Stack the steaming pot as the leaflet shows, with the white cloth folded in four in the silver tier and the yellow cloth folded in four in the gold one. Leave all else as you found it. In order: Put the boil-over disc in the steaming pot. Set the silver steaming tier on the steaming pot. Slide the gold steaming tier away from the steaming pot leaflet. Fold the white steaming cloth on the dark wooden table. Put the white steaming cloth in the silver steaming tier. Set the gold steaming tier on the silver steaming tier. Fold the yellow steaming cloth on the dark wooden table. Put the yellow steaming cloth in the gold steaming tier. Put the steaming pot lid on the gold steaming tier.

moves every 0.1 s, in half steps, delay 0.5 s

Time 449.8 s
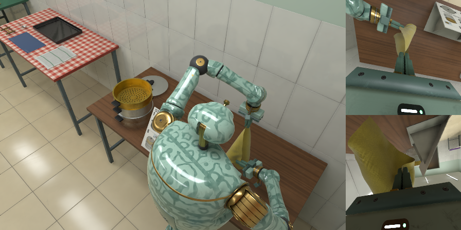C546 R590819467439534572424500435002e612784358 L594758479500600500424500565002e531683506

hold
hold
hold
hold
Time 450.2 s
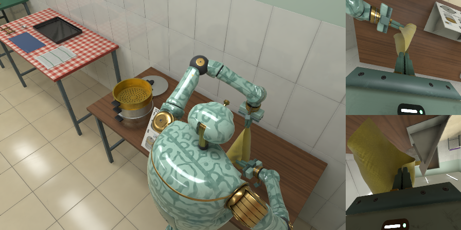C546 R590819467439534572424500435002e611784358 L594758479500600500424500565002e531683506

hold
R505490487496500498500 L497496497500496500500
R511480474492500494500 L495494491499494499500
R522466456485500487500 L494490484497492500500
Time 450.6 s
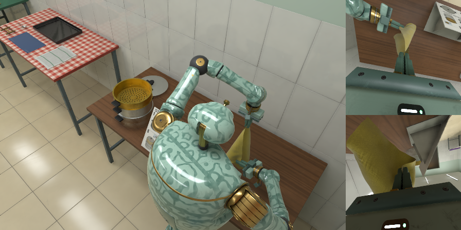C546 R590819467439534572424500435002e611784358 L594758479500600500424500565002e531683506

R530454441480500483500 L493486480497490500500
R534446434478500482500 L490484477497488500500
R536442430477500480500 L490484477497486500500
R536440427474500480500 L490484477497486500500
R538440425474502480500 L488482475497486500500
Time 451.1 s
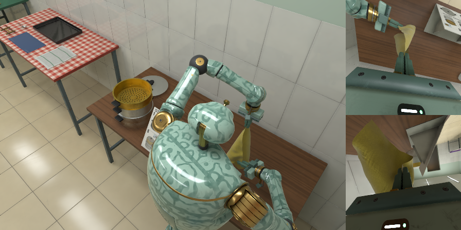C546 R592816463441540570423500436002e614781355 L594758478500600499422501563002e531682506

R538442425474502480500 L490482477497486500500
R538440425474500480500 L491484475497486500500
R536436427473500479500 L491486473497486500500
R535434428473500479500 L493488471497486500500
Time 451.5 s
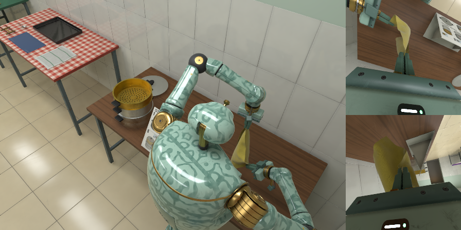C546 R600804448449560562423500437002e627768343 L592754473501600498417502555002e530679505

R533430432473500479500 L493492466496486498500
R533426435471502480500 L496496460497486497500
R533424435470502479500 L498496459499486499500
R531424436470500479500 L498496459497486500500
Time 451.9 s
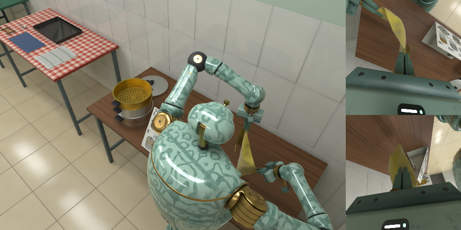C546 R608791432461577550421500438002e635751333 L590751468501600496411503546002e528675502

R531422436471500480500 L498496459496484498500
R531422436471502480500 L498498462496484498500
R529424439471502480500 L496498463497486500500
R527428443474500480500 L498496464499488499500
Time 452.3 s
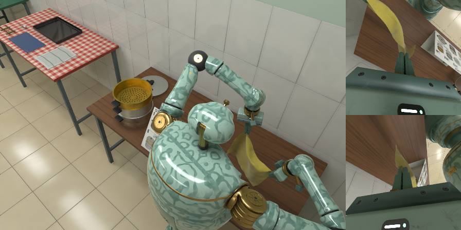C546 R615776417475591533421500439002e638735328 L589749460503600494407505536002e529672499

R523444457479500486500 L499498472499490499500
R516464472486500491500 L498498483497494500500
R505482487492500494500 L499498493
R500492497
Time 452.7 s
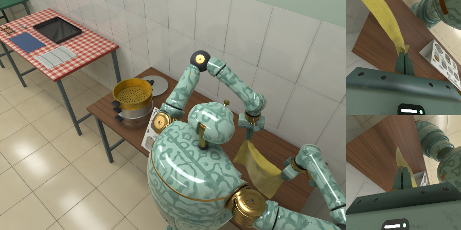C546 R622761404489598516420500440002e639720326 L589749452505600493404506526002e531668494

hold
R500500500
hold
L500500500
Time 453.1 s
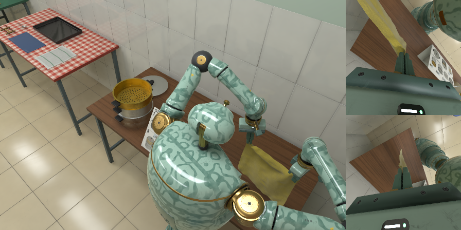C546 R627749394500600501420501441002e638710325 L589749446506599491402507518002e532666490

R500506500 L500508500e503512506
R500518500e500512497 L500520500e504526510
R500532500e501522499 L500532500e504538510
R500542500e503536500 L500542500e507546510
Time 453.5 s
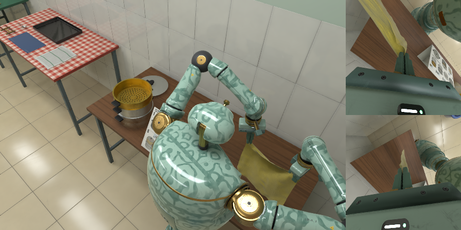C546 R627748394501600500420500441002e638709325 L589749446506599491402507518002e532666490

R500550500e504544499 L500550500e509548510
R500550500e506542500 L500550500e508546509
R500546500e506542500 L499544499e507544507
R500540500500500503500e506542500 L497540500e507542507
